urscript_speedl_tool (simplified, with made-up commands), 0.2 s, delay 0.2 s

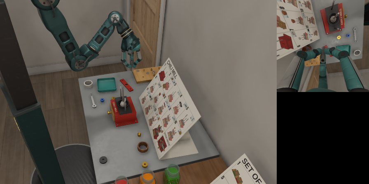R -11 775 1064, 8 100 -6, -87 10 49, 8, tips 0 -11 152, 11 6 152, -11 6 152. Base. Camera 1025, 2 67 74, 100 -3 0

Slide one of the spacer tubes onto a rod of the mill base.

speedl(in_tool([0.134, 0.018, 0.086, -0.02, 0.01, 0.40]), a=5)
rq_move(255)
set_thumb([0.000, 0.005, -0.005])
set_index([-0.008, -0.005, -0.008])
set_middle([0.008, -0.005, -0.008])
set_base([0.000, 0.000, 0.00])
